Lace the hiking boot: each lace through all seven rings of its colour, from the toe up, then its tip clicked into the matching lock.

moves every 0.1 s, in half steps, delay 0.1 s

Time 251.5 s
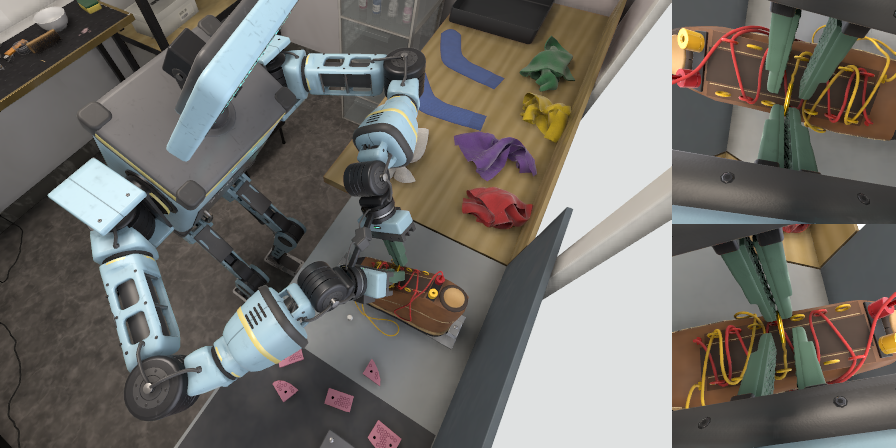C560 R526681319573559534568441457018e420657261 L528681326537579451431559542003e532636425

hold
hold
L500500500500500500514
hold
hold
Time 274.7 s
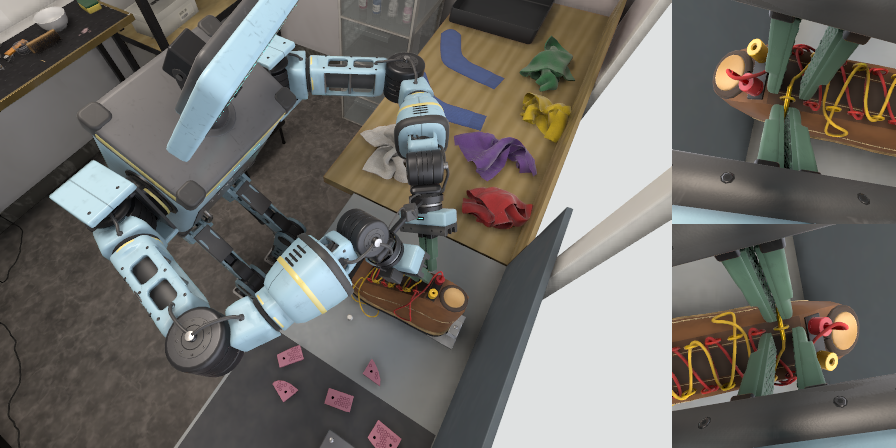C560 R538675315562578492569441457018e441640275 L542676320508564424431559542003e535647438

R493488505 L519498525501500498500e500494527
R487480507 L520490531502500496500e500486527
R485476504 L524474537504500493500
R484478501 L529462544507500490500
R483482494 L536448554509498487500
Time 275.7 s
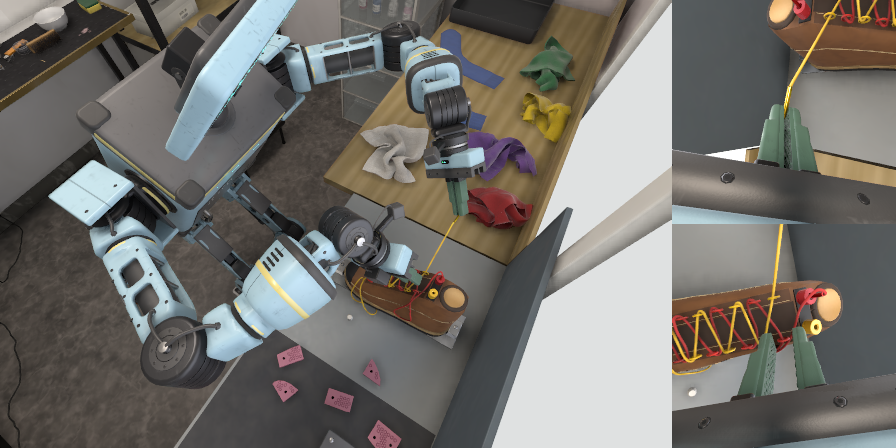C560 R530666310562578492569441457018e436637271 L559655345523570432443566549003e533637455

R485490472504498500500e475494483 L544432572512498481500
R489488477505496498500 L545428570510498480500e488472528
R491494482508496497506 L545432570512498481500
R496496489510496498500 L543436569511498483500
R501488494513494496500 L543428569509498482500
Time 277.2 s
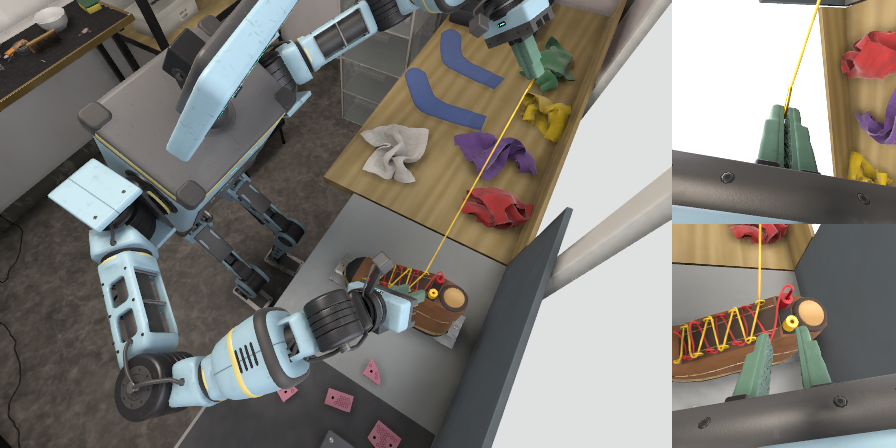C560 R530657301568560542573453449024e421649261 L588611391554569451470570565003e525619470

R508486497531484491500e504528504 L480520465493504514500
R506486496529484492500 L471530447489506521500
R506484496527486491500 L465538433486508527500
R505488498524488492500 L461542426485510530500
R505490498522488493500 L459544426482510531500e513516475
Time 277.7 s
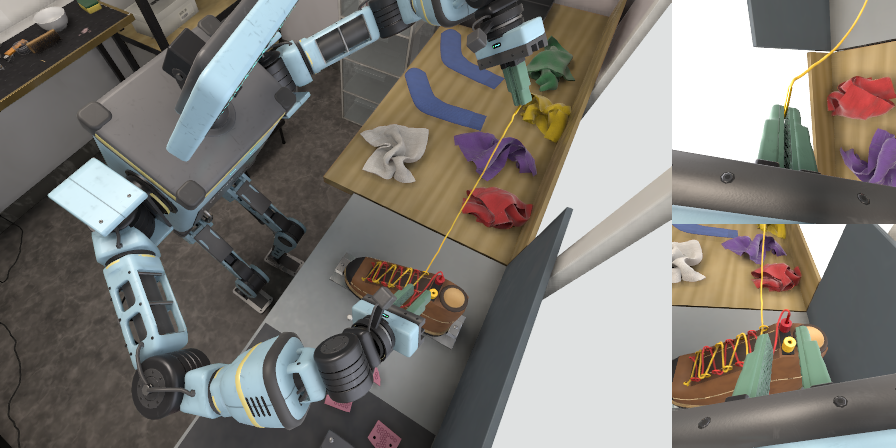C560 R531653299565539565576461448024e423657263 L581618378538572442460569560003e527621466

R504490497519490494500 L457544425482510531500
R504490497518492496500 L456542424485508530500
R504490497516492495500 L457544422485508530500
R503494499513492496500 L457544422482510531500
R502494501511494496500 L457544425482510531500e513528466
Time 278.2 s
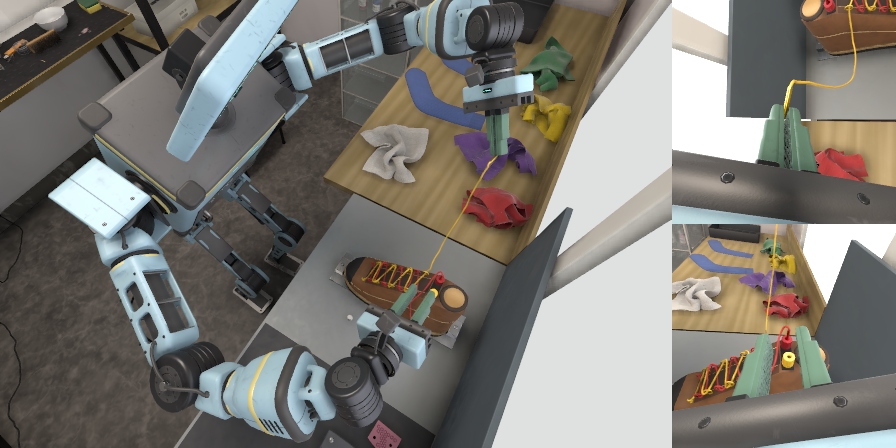C560 R532650298560524576579465449024e427663266 L569630357512570429445564554003e531627457

R503494499508496497500 L457542425483510529500
R501496498505496498500 L456542424485508530500
R501500498504498500500 L457544425484508532500
L457542425482510531500
L457542425483510529500e505546451
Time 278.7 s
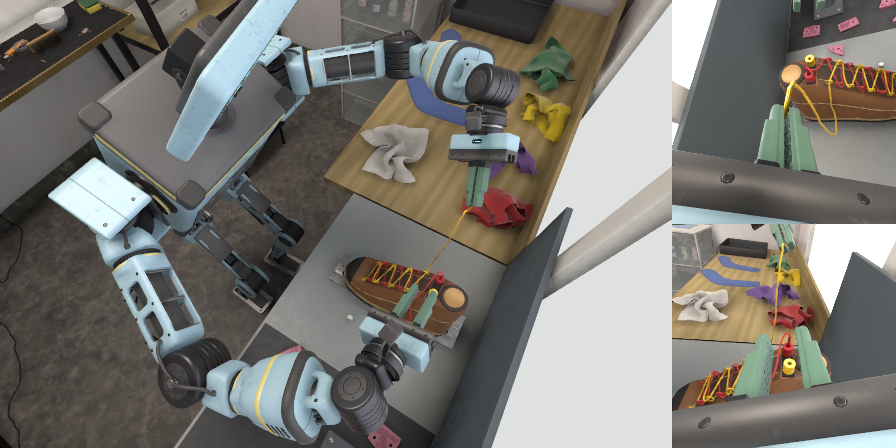C560 R533650298558518580580467450024e429664268 L557642336486557419432553550003e534637446

R501498503 L454542423483508529500e502546447
R503500504 L454542423484508532500e498550447
R505502507 L458542427485508530500e494552445
R510504512 L461540431484508528500e490554444
R512502517 L465530440486506522500
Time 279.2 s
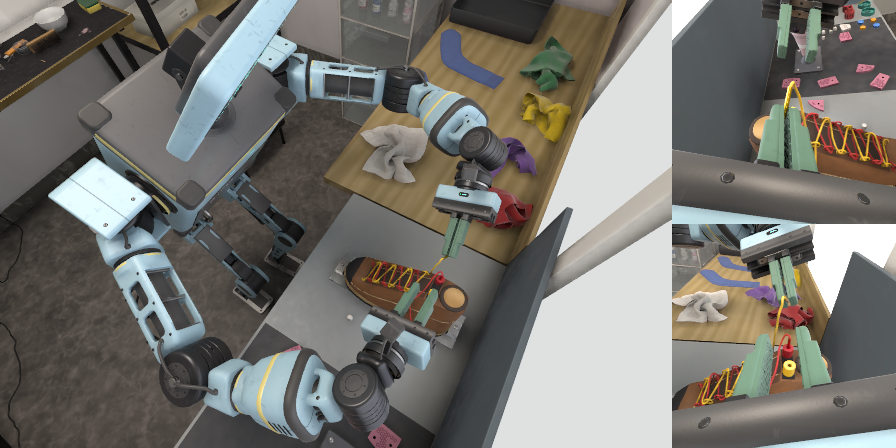C560 R534650299558518579580467449024e429664268 L545653315465537414423540549003e534651432

R513506522 L473526455491504518500
R514506521 L483514471494504512500
R512504517 L493508487
R509504513 L497502496499500502500
R506502510
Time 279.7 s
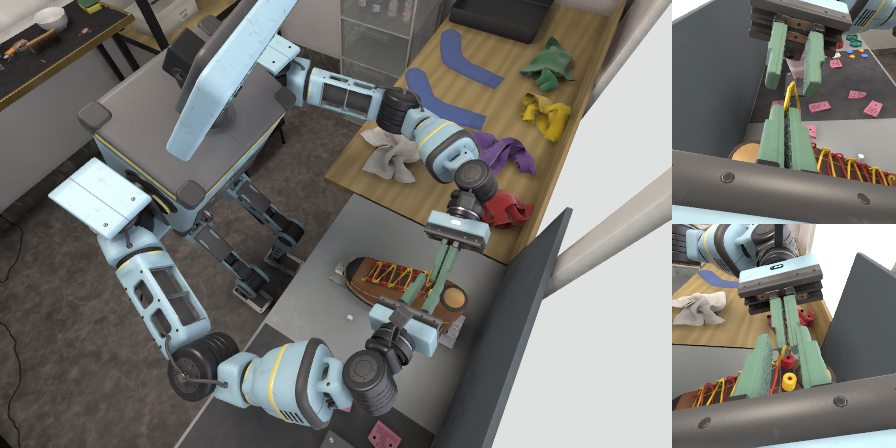C560 R537651304558518579580467449024e432665270 L540658306458527413420533550003e531659422

hold
L500500500
hold
R500500500
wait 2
R501502498
R503504499
R503504499
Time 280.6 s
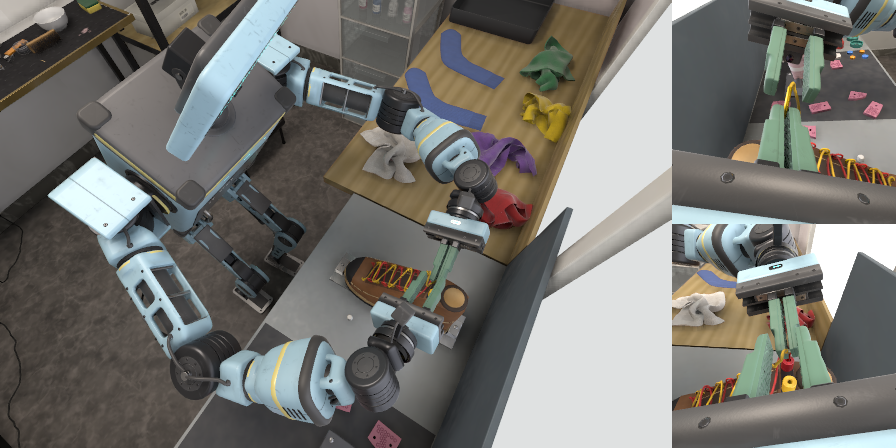C560 R538651305558518579580467449024e433665271 L540658306458527413420533549003e531659422

R502504501
hold
R500500500
R500498500500500500476
hold
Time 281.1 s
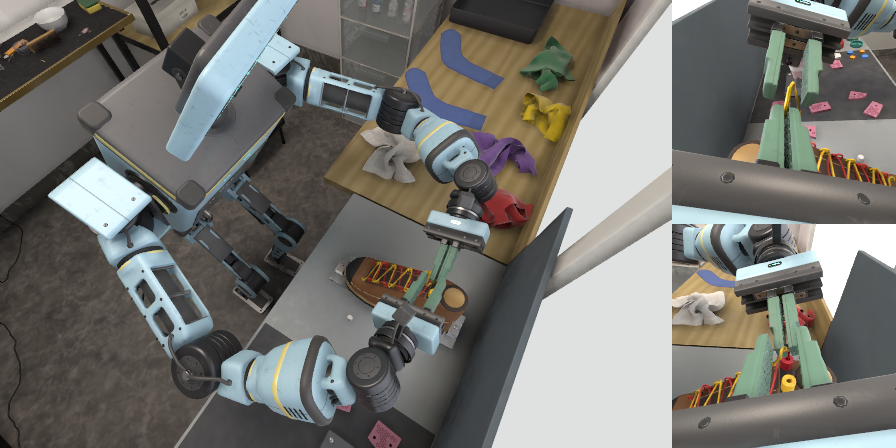C560 R538652305558518579580467449024e433665271 L540658306458527413420533549003e531659422

R500500500
hold
L500500500500500500514
hold
hold
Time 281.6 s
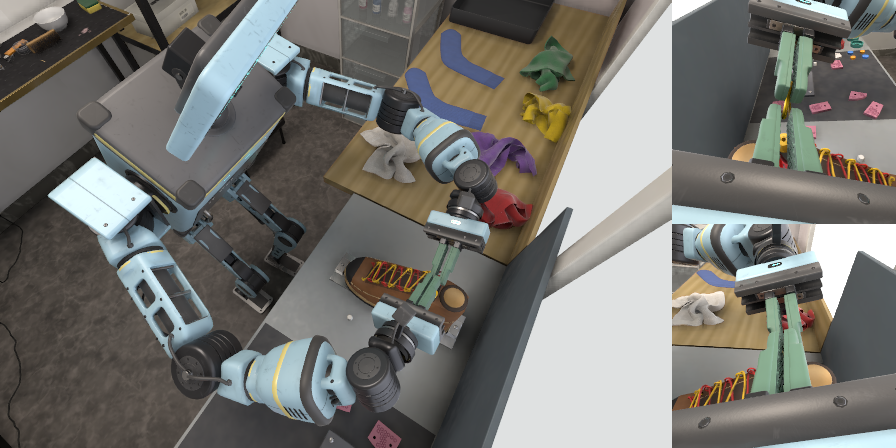C560 R538652305558518579580467449003e433665271 L540658306458527413420533549015e531659422

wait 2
L504500506
L508500515
R500502500498502504500 L512502529504498497500
R502504501495506511500 L515504537508496493528
R503504499491512518500 L510506539514492485500
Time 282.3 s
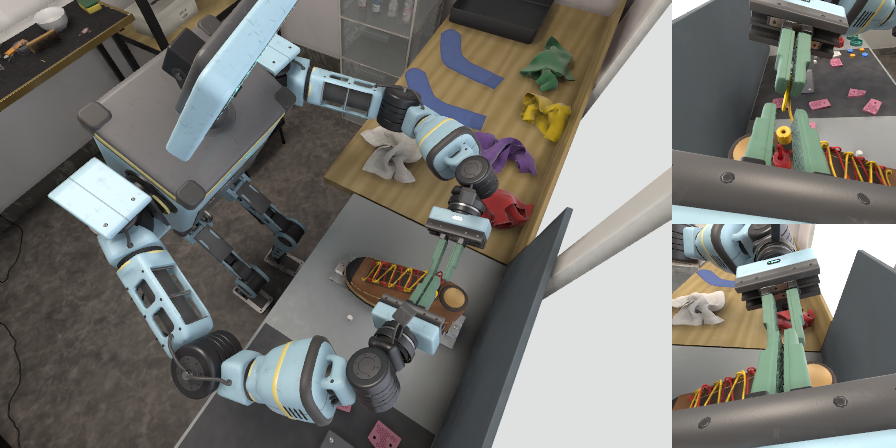C560 R538652305558519579580468449003e433665271 L541658310459528413420533549017e532659425

R505506498487516525500e490462484 L502510537520490479500e510458547
R505508498486518529500 L498512535523488476500e510448547
R505510498486520529500 L498512535523486476500
R505510498487520529500 L499512533523486476500
R505508498486518531500 L498510530522488478500
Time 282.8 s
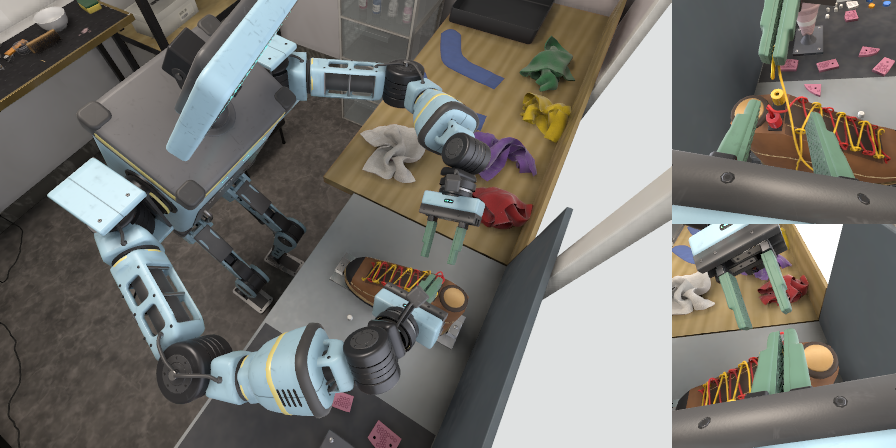C560 R539654305562538569578479442003e432655268 L542660319473547416421539548045e535649438

R504508500485518530500 L497508523518492482500
R504508500485518530500 L499506515512494490500
R504508500486518529500
R507508499486518529500 L501500503501500498500
R505510498487518529500e527454527
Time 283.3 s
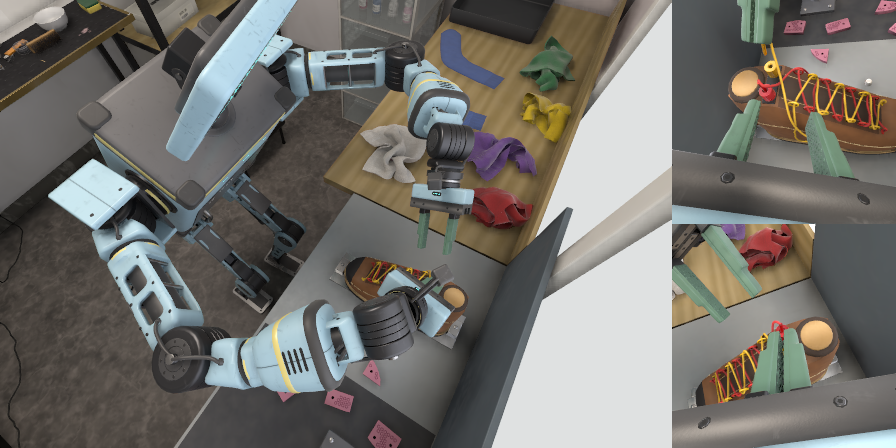C560 R541656305557563553572493431003e437643271 L542663325489563423423544547045e535641442

R504512500489516526500 L500500500
R502510501492510516500
R502508501495506509500
hold
hold
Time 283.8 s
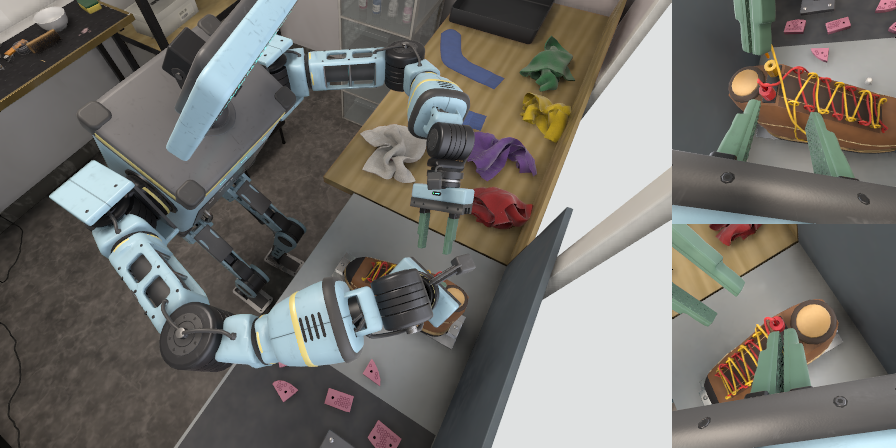C560 R542659306547579539563501422003e442636276 L542663325489563423424544547045e535641442

hold
R502500501
hold
R504502500
R504504500
R502508501
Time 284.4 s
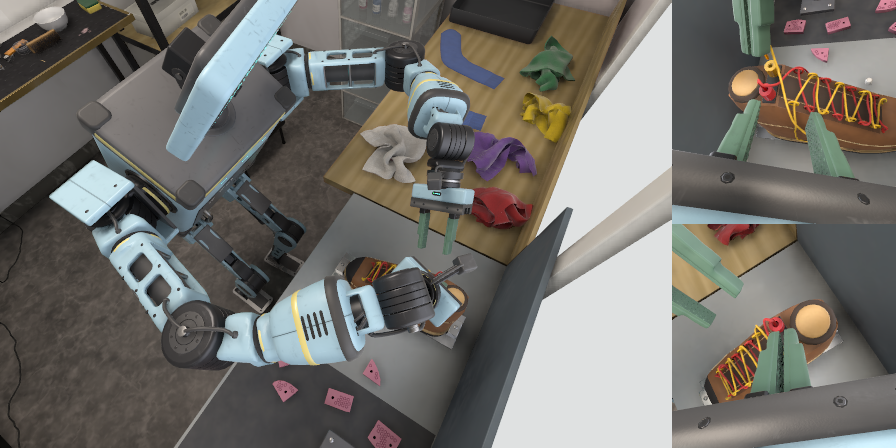C560 R543659306547579539562501422003e442636277 L542663325489563423424544547045e535641442

R500512500
R500514500
R500514500
R500516500
R500518500
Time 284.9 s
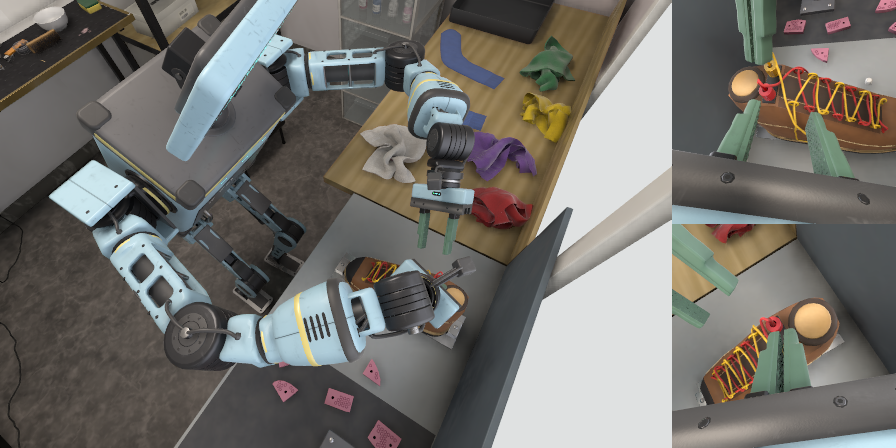C560 R543662306547579539562501422003e442637277 L542663325489563423424544547045e535641442

R500518500
R500516500
R500518500
R500524500
R500526500
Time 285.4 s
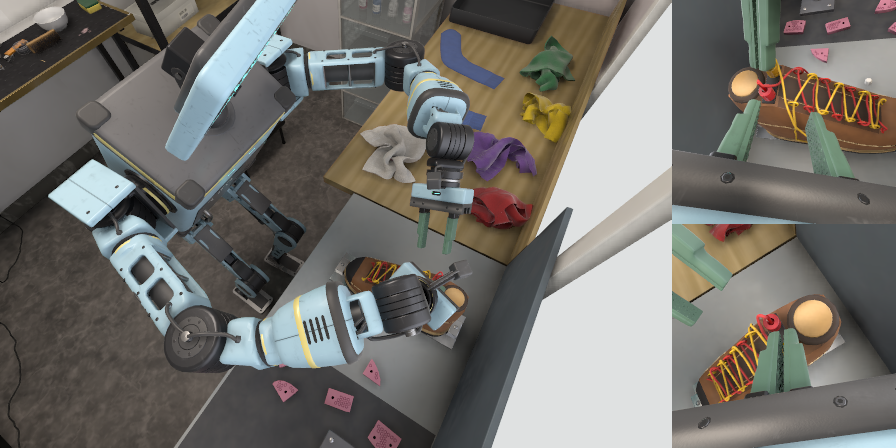C560 R543665306549578539562500422003e442639276 L542662325489563423424544547045e535641442

R500526500
hold
R500522500
R500518500
R500512500
R500508500
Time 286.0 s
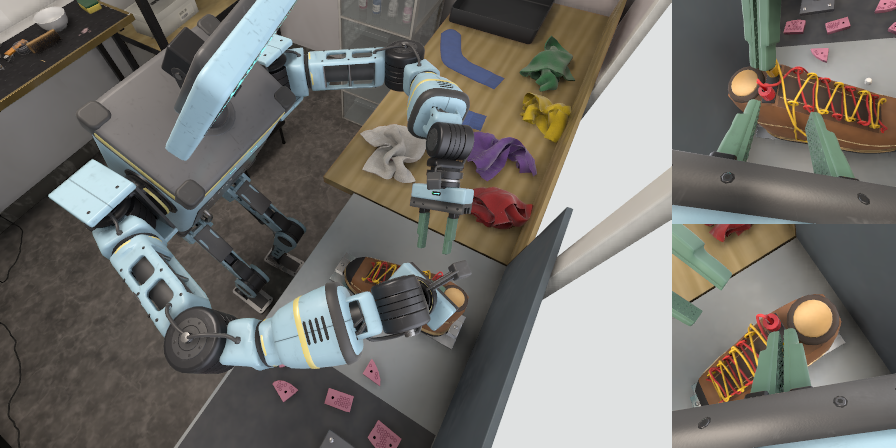C560 R543665306548578539562500422003e442640276 L542663325489563423424544547045e535641442

R500506500
hold
hold
hold
R500504500
R500502500
R500500500
R500498500
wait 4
R499496502
hold
hold
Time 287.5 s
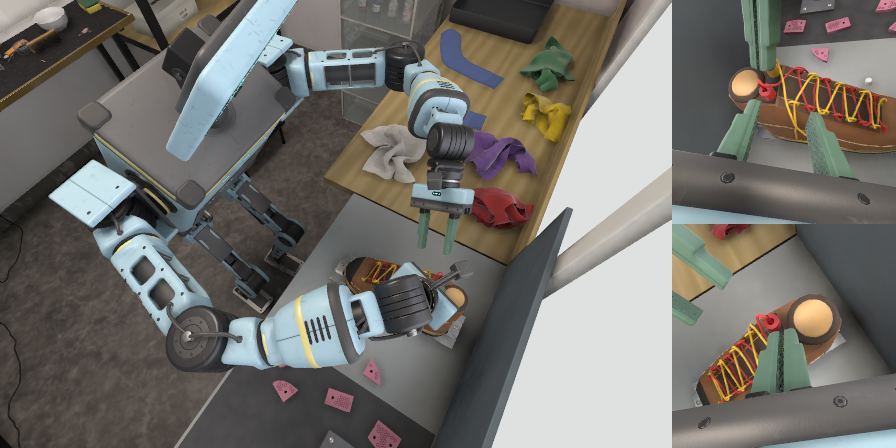C560 R543665306548579539562501422003e442639276 L542663325489563423424544547045e535641442

hold
R500500500
hold
R500496500
R500494500
R500490500
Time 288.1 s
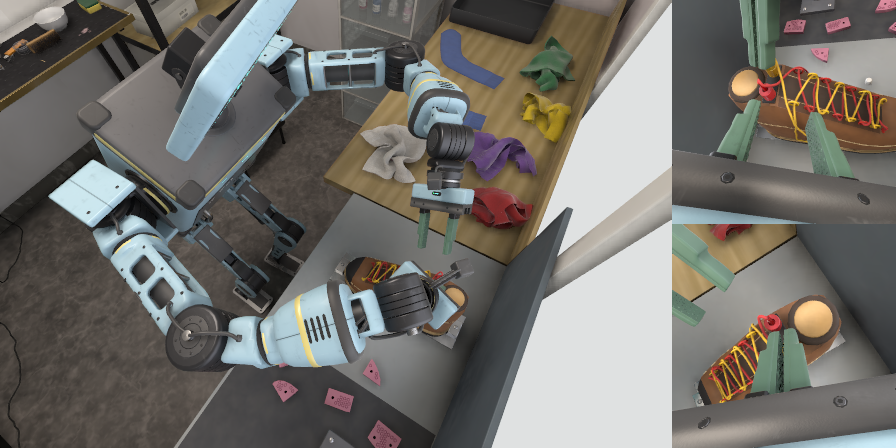C560 R543664306547579539562501422003e442639276 L542663325489563423424544547045e535641442

R500488500
R500490500
hold
R500502500
R500506500
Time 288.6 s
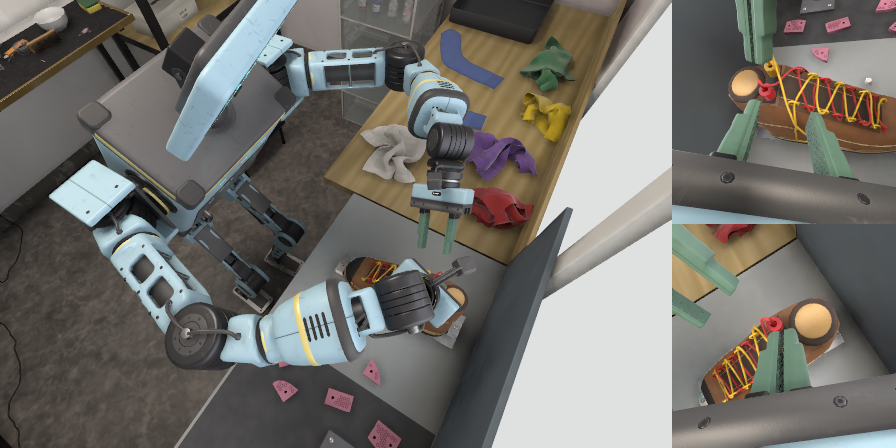C560 R543662306547579539562501422003e443638277 L542663325489563423424544547045e535641442

R500512500e499498497
R500516500 Le500494500
R500516500
R500514500
R497518501
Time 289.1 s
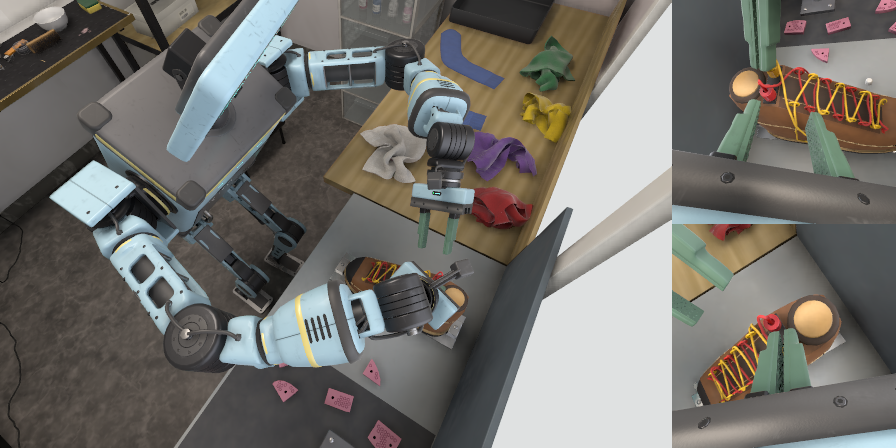C560 R543665306548579539562501422003e442638276 L542662325489563423424544547045e535640442

R498522499
R500526500
R500530500
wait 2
R499526502
R499522502
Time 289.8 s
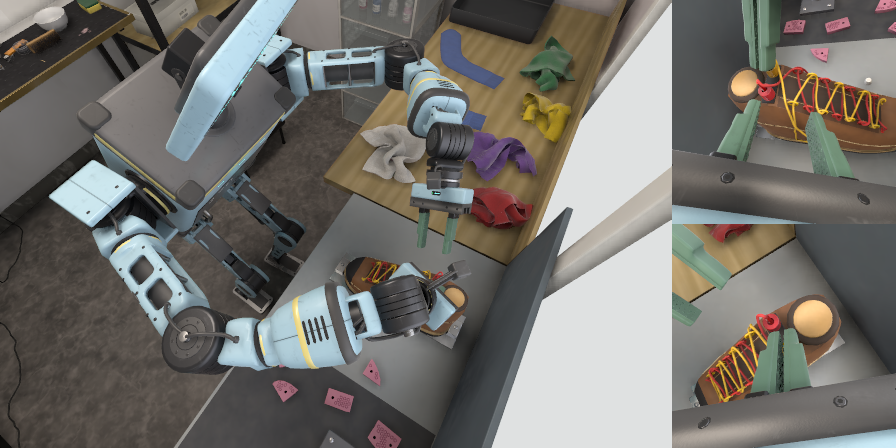C560 R543665306549578539562500422003e441639275 L542662325489563423424544547045e535641442

R499516502
R499510502
R499508502
R499504502
hold
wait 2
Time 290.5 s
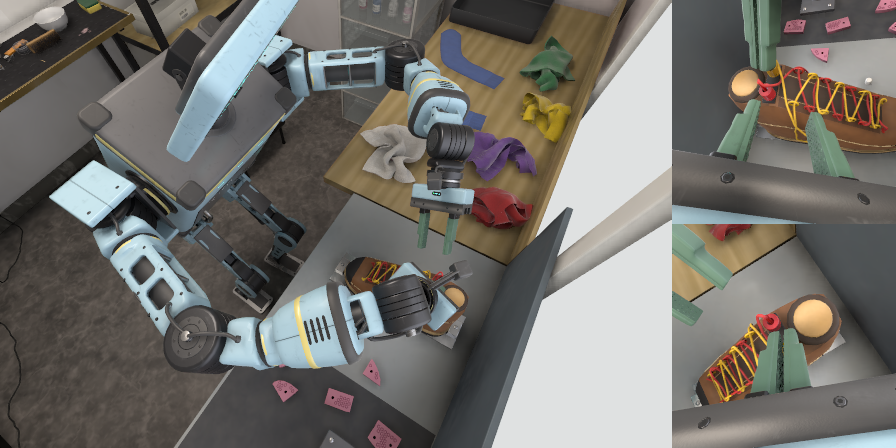C560 R543665306548579539562500422003e442639276 L542663325489563423424544547045e535641442

R499502502
R499500502
R499498502
hold
R499496502
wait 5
R499500502 L497500501
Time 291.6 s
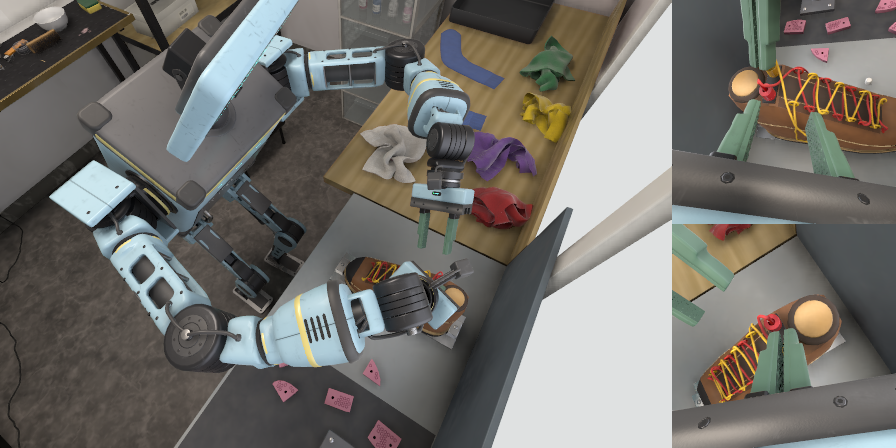C560 R543664306548579538562500422003e442638276 L542663325489563423424544547045e535641442

hold
hold
hold
R499496502
R499492502
R499484502
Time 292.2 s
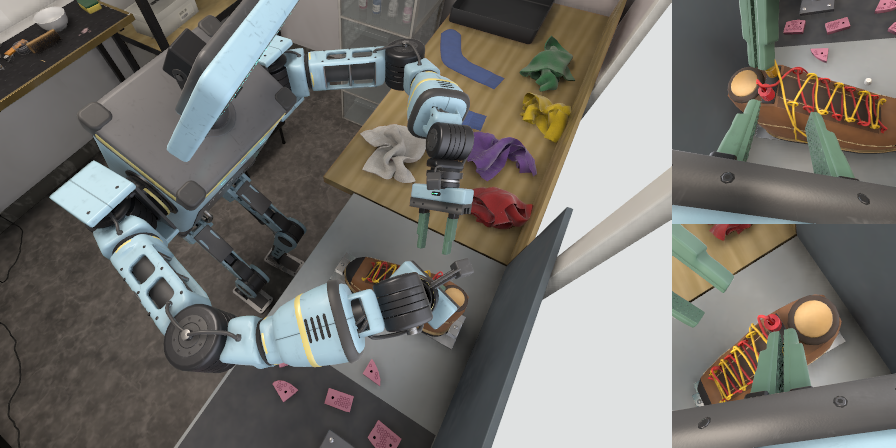C560 R543664306547579538562500422003e442638276 L542663325489563423424544547045e535641442

R497480501 L500500500
R497482501
R501490498
hold
R500498500
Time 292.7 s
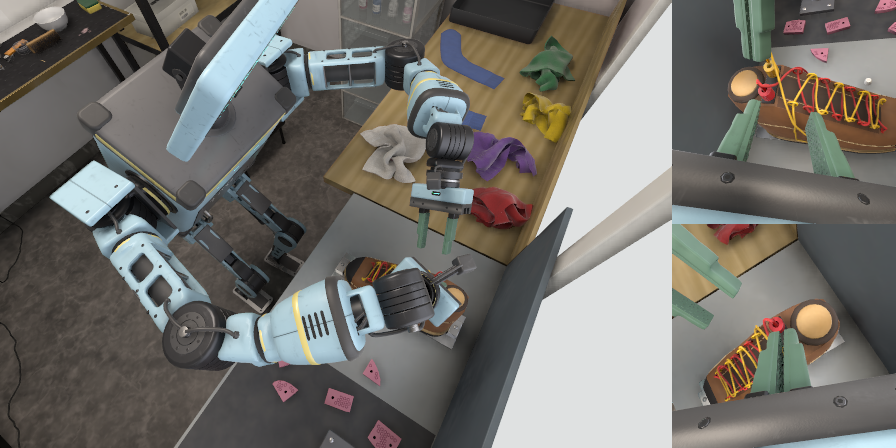C560 R543660306547579539562501422003e442636277 L542663325489563423424544547045e535641442

hold
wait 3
R501502498
R502504496
R501504498
hold
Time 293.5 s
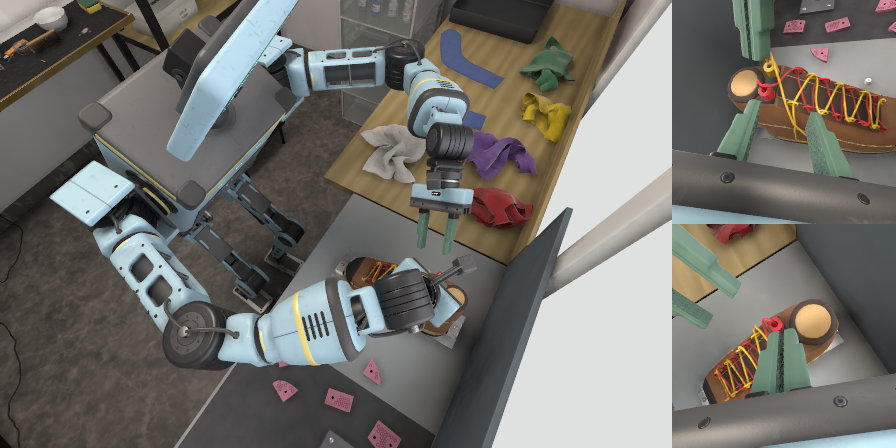C560 R543661306547579539562501422003e442636277 L542663325489563423424544547045e535641442

hold
R502502501
R502504501
R502508501
R499512502
R499516502
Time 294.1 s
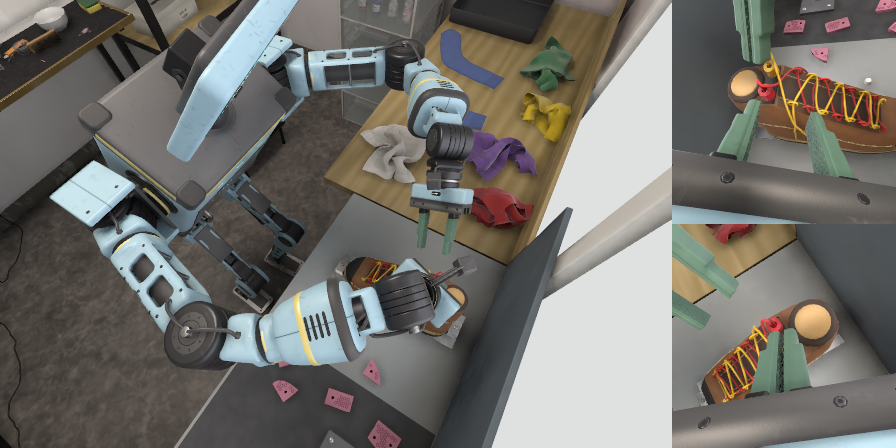C560 R543662306547579539562501422003e443637277 L542663325489563423424544547045e535641442

R500516500
R500518500
R500518500
R499518502
R499524502
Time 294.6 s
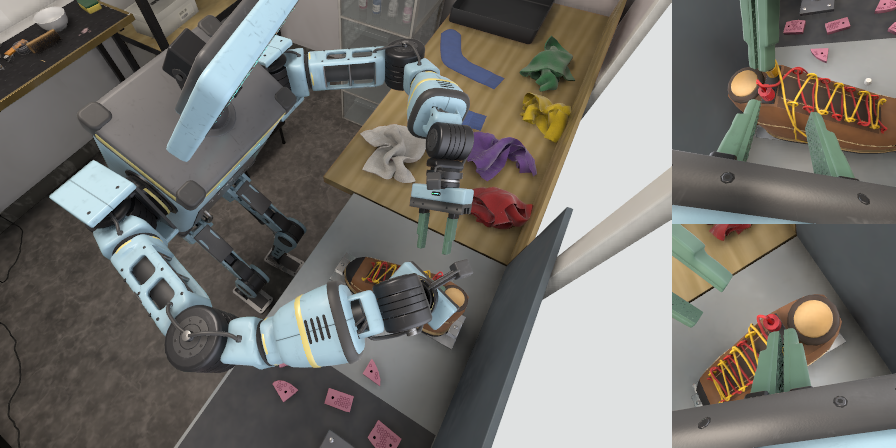C560 R543665306548579539562500422003e442639276 L542662325489563423424544547045e535641442

R500528500
R499530502
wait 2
R499528502
hold
R499524502
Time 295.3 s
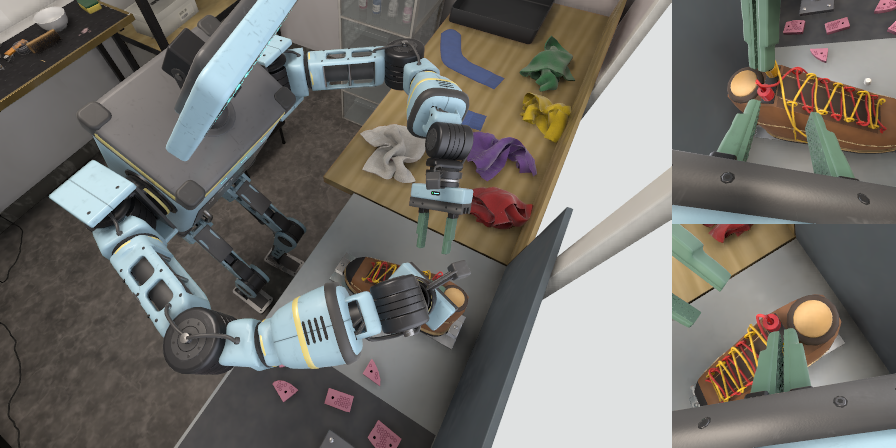C560 R543665306549578539562499422003e441640275 L542663325489563423424544547045e535641442

R499522502
R499518502
R499514502
R499512502
R499510502
hold
R499508502
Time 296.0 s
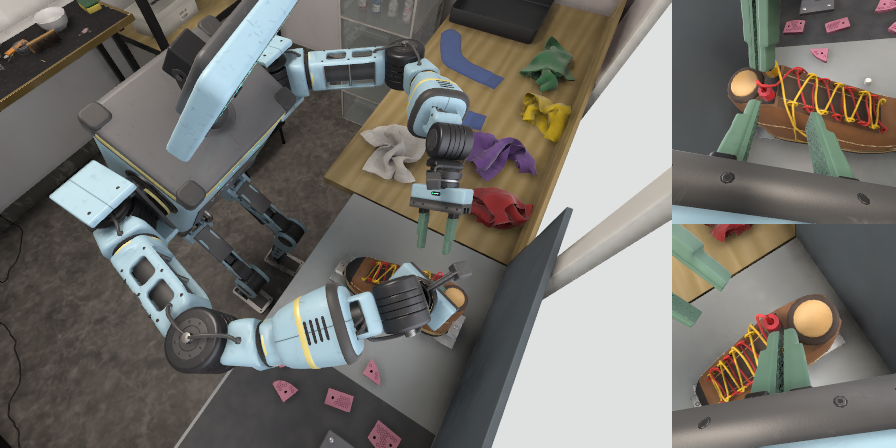C560 R543665306548578539562500422003e442640276 L542663325489563423424544547045e535641442

R499506502
hold
R499504502
hold
R499502502
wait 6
R499500502
hold
hold
R499498502
hold
hold
hold
R499498502500500500515
hold
hold
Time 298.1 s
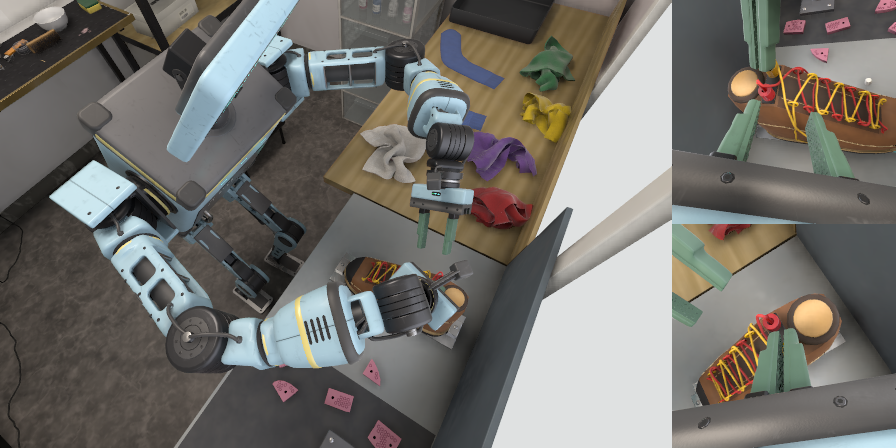C560 R543665306548579539562501422005e442639276 L542663325489563423424544547045e535641442

hold
R499498497 L499496506
R496492496 L496488516
R489482490e488484492 L492474534
R481472484 L485460555
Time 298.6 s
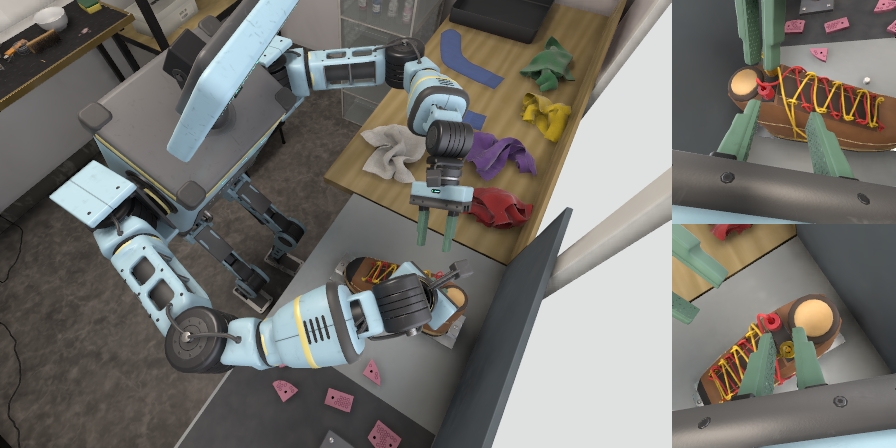C560 R543665306548579539562501422018e442639276 L542662326489563423424544547045e535640444

R470466480 L482450571502500501540
R456464476 L480446575502500501540
R441462470 L479446572500500500540
R425464467 L482450567500500500540
R417466465499500502540 L487464552500500500532
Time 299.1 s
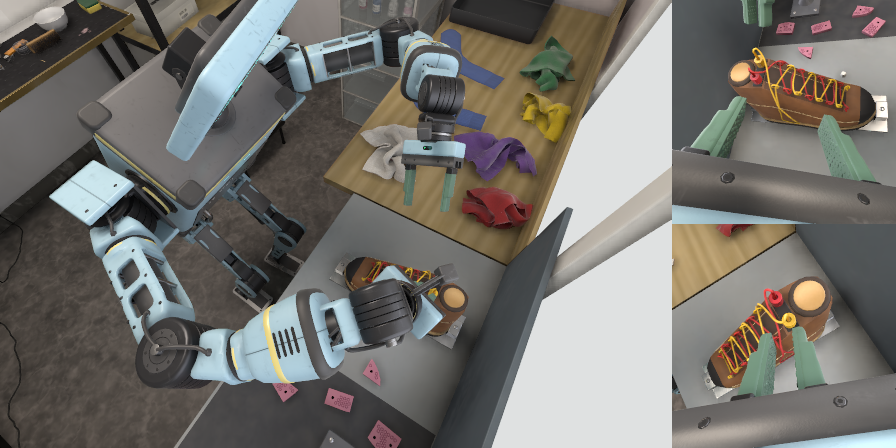C560 R534656301548579538562500422018e433635269 L537650343489563423424544547070e532636460

R415466464499500502540e428486461 L492478529
R417466465502500501540e426488465 L496490512e495490509
R419468466502500501540e428490470
R431472472500500500540e444496478
R455482482499498502540e463496488
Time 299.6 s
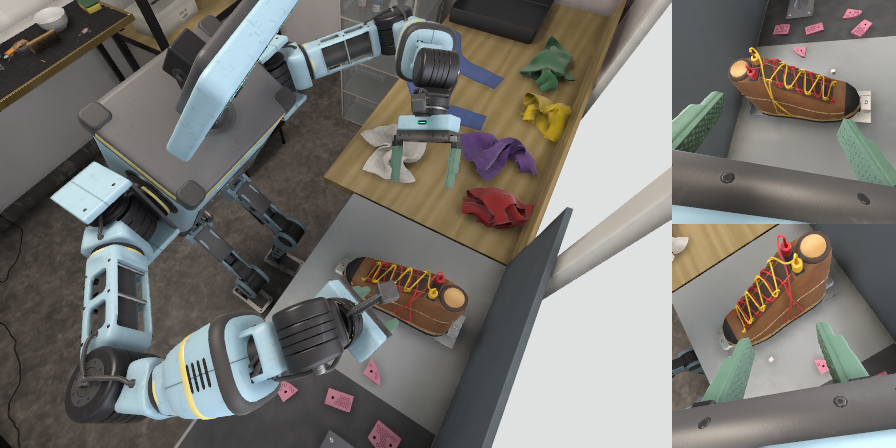C560 R512646291548579538562500422061e413632259 L535643353489563423424544547110e530633467

R478492491501498503528e480498495 L502502501
R493496496e492498498
Re500502500
R500500500
hold
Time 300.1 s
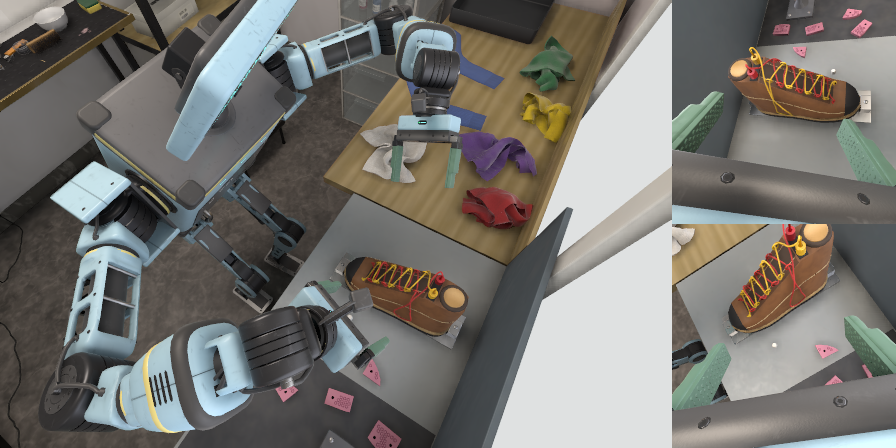C560 R503643288547579539563501422110e408632257 L535643353489563423424544547110e530634467

hold
hold
hold
hold
hold
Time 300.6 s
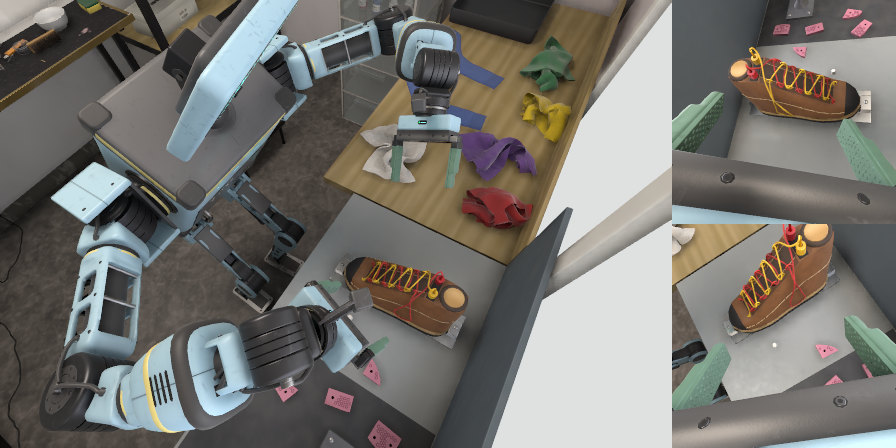C560 R503643288547579539563501422110e408632257 L535643353489563423424544547110e530634467

hold
hold
hold
hold
hold
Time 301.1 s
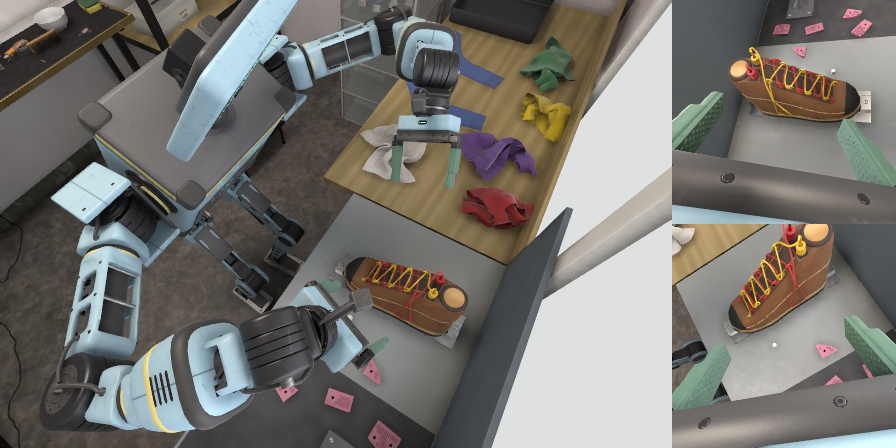C560 R503643288547579539563501422110e408632257 L535643353489563423424544547110e530634467

done
